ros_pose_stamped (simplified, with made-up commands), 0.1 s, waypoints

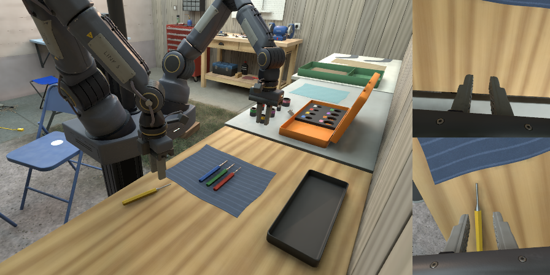R 343 -177 875, 0 1 -100, 98 -21 0, 32. L 447 244 922, 0 0 -100, -100 0 0, 22. Base. Camera 801 -538 1293, -55 69 -47, 78 63 2
right_pose: {position: {x: 0.3427, y: -0.1767, z: 0.8749}, orientation: {x: -0.777, y: -0.629, z: -0.003, w: 0.003}}
right_gripper: {position: 0.0317}
left_pose: {position: {x: 0.4472, y: 0.2438, z: 0.9219}, orientation: {x: -0.708, y: 0.706, z: -0.001, w: 0.000}}
left_gripper: {position: 0.0217}
base: {forward: 0.0000, left: 0.0000, turn_left: 0.000}

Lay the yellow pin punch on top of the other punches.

right_pose: {position: {x: 0.3326, y: -0.2018, z: 0.8746}, orientation: {x: -0.785, y: -0.620, z: 0.002, w: 0.002}}
left_pose: {position: {x: 0.4472, y: 0.2443, z: 0.9218}, orientation: {x: -0.708, y: 0.706, z: -0.001, w: 0.000}}
base: {forward: 0.0006, left: 0.0004, turn_left: 0.000}
